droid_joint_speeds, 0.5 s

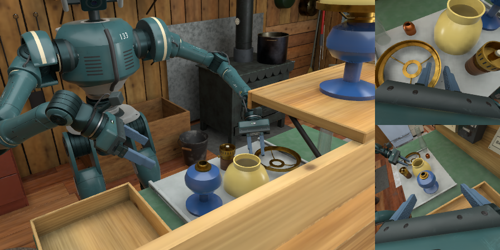R joints 56 36 -40 89 -93 73 -34, 569 -112 266, 27 72 -64, 94 -35 0, 110. L joints 7 66 -27 95 -90 33 -47, 488 362 50, 59 -41 -69, -67 -73 -14, 30. Torso joints 439. Base. Camera 1185 -395 642, -76 50 -42, 57 82 -4

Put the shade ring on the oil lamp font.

[0.00, 0.00, 0.00, 0.00, 0.00, 0.00, 0.00, 0.00, 0.02, -0.09, -0.03, -0.09, -0.01, -0.01, -0.08, 0.72, 0.000, 0.000, 0.000, 0.000]
